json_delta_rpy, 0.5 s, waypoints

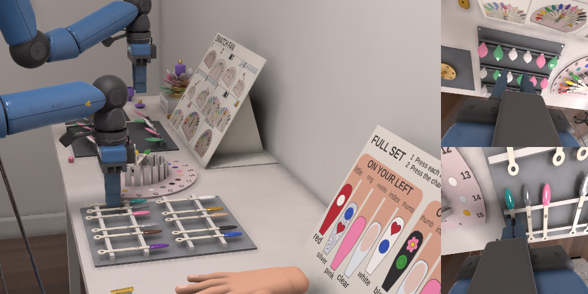R 325 -149 23, 0 -1 -100, 0 -100 1, 7. L 472 375 134, 1 0 -100, 0 -100 0, 31. Base. Camera 148 -1572 594, 26 92 -31, 96 -27 1

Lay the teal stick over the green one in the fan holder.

{"right": {"position": {"x": 2.0, "y": 3.9, "z": 50.0}, "rotation": {"roll": 0.1, "pitch": -0.1, "yaw": 1.0}, "grip": 0.00}, "left": {"position": {"x": 0.1, "y": 0.0, "z": 0.0}}, "base": {"forward": -0.1, "left": 0.2, "turn_left": 0.0}}
